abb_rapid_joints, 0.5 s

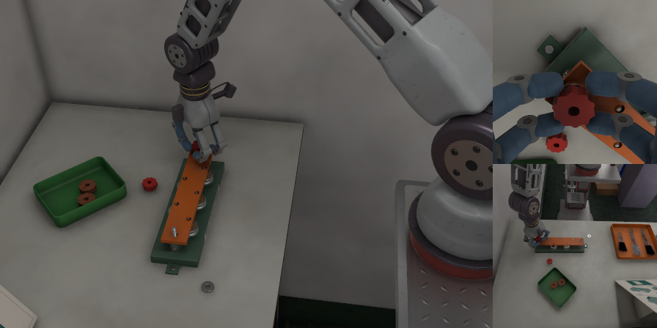R joints 31 50 102 1 29 -166, 713 -285 66, 0 1 -100, -70 71 1, 15, tips 18 -16 131, 18 16 131, -18 16 131, -18 -16 131. Torso joints 506. Base. Camera 441 735 972, 13 -73 -67, -99 -16 -2
MoveAbsJ [30.6,49.9,101.6,0.6,29.0,-165.9], vmax, fine, tool0;
g_MoveTo 15.5;
Set_thumb [18.2,-15.7,130.9];
Set_index [18.4,15.8,130.7];
Set_middle [-18.4,15.7,130.9];
Set_ring [-18.4,-16.1,130.7];
Set_torso [506.0];
Set_base [0.0,0.0,0.0];

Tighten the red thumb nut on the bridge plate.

MoveAbsJ [30.7,49.7,101.7,0.9,28.9,-145.7], vmax, fine, tool0;
g_MoveTo 8.1;
Set_thumb [18.2,-13.0,129.7];
Set_index [18.4,9.6,129.1];
Set_middle [-18.4,9.1,129.2];
Set_ring [-18.4,-9.9,129.1];
Set_base [0.1,0.0,0.0];
